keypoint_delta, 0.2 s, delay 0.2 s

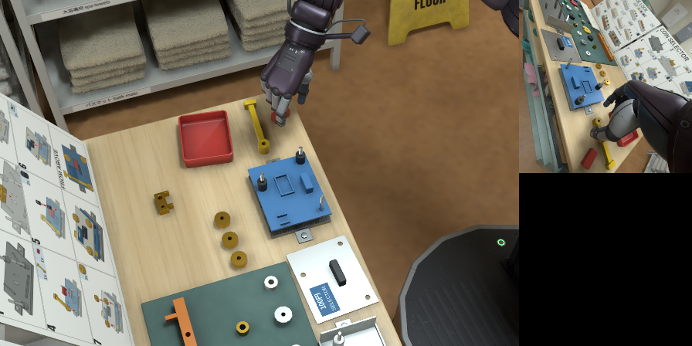R 22 975 825, 0 100 0, -59 0 -81, 28, tips 12 11 105, 13 67 105, 5 36 62, -9 34 55, -18 33 50. Base. Camera 1923, -2 81 58, 100 3 0

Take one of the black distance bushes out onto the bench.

R512516451498500506506500490t500500500i500501500m500500500r500500500l500500500 B500500500
